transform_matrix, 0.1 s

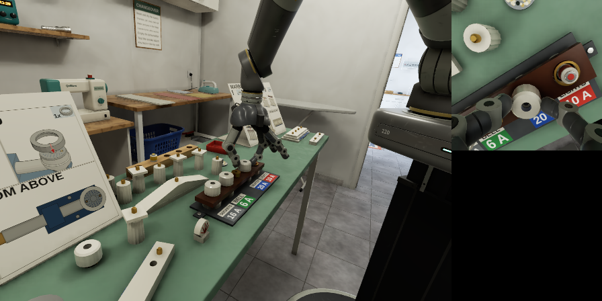R 375 -285 73, 0 0 -100, -99 -12 0, 33, tips 0 -30 176, 30 126 156, 0 26 178, -30 126 155. Base. Camera 637 325 340, -29 -89 -34, -96 28 7
matrix: 0.121 -0.993 0.000 0.375 -0.993 -0.121 -0.004 -0.285 0.004 0.000 -1.000 0.073; gripper: 0.033; thumb: 0.000 -0.030 0.176; index: 0.030 0.126 0.156; middle: 0.000 0.026 0.178; ring: -0.030 0.126 0.155
base: 0.000 0.000 0.000

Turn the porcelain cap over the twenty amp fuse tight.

matrix: -0.334 -0.942 0.003 0.373 -0.942 0.334 -0.003 -0.283 0.002 -0.004 -1.000 0.074; gripper: 0.018; thumb: 0.000 -0.007 0.167; index: 0.030 0.125 0.156; middle: 0.000 -0.007 0.163
base: 0.000 0.000 0.001
